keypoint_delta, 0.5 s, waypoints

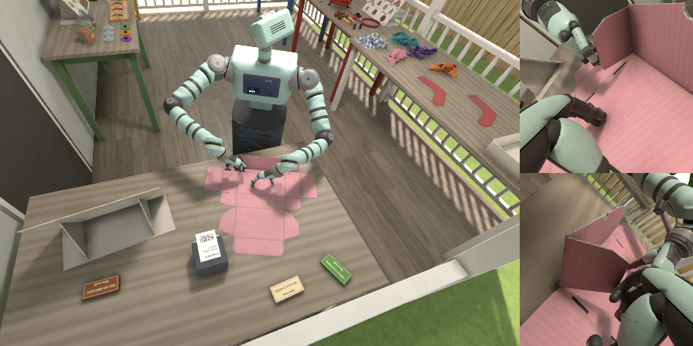R -46 1000 773, 1 100 -8, 100 -1 -8, 28, tips 13 11 90, 13 68 92, 5 36 62. L 92 1025 723, -2 100 -1, 100 2 8, 81, tips 13 11 103, 18 -89 104, 4 -89 106. Base. Camera 1839, 6 79 61, 100 -7 0

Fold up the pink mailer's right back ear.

R447515402525502514511495492t500500500i500500500m500500501 L499510499500495503517503505t500500500i500500500m502516502 B500500500
